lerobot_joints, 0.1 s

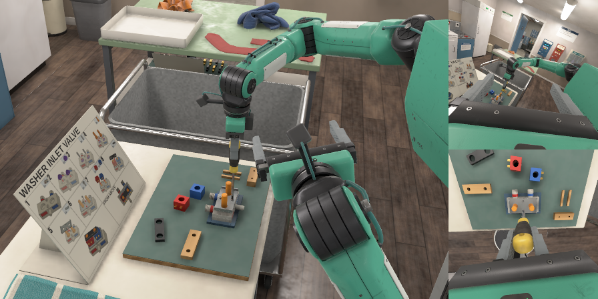R joints 46 65 -56 116 72 -91 -118, 484 -356 235, -1 0 -100, -28 -96 0, 31. L joints 44 22 -6 109 -66 86 -19, 518 124 595, -14 -99 -7, -97 12 21, 110. Torso joints 861. Base. Camera 786 742 1028, -20 -80 -57, -98 22 4
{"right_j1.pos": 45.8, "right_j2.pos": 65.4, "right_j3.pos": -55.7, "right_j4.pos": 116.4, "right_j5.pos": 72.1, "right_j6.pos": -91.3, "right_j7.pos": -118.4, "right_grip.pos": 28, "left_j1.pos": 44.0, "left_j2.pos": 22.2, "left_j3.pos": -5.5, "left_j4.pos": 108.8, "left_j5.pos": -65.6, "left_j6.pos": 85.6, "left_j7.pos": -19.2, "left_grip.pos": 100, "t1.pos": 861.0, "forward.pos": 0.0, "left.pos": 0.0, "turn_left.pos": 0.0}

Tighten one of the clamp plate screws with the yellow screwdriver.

{"right_j1.pos": 45.1, "right_j2.pos": 65.0, "right_j3.pos": -54.9, "right_j4.pos": 116.5, "right_j5.pos": 71.6, "right_j6.pos": -92.1, "right_j7.pos": -105.4, "right_grip.pos": 20, "left_j1.pos": 44.0, "left_j2.pos": 22.2, "left_j3.pos": -5.5, "left_j4.pos": 108.8, "left_j5.pos": -65.6, "left_j6.pos": 85.6, "left_j7.pos": -19.2, "left_grip.pos": 100, "t1.pos": 860.9, "forward.pos": 0.0, "left.pos": -0.1, "turn_left.pos": 0.0}
